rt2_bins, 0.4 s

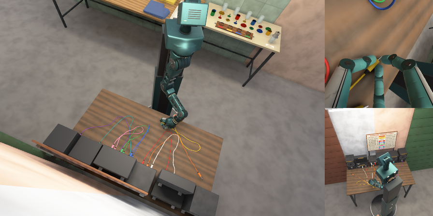R 235 -49 22, -36 -53 -77, -93 16 33, 13, tips 0 -16 152, 13 7 152, -13 7 153. Base. Camera 807 -231 1374, -46 12 -88, 6 99 11

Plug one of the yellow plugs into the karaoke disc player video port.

0 134 143 139 112 137 130 219 128 127 128 129 129 128 127 129 128 128 128 128
